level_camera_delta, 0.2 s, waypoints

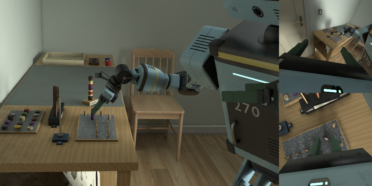R -167 527 1410, -56 83 2, 5 0 100, 34. L 225 194 674, -76 23 61, 64 5 77, 110. Base. Camera 587, 2 30 95, 100 -6 0

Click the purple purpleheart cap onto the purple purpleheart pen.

R490515500501500500500 L500500500 B500500500
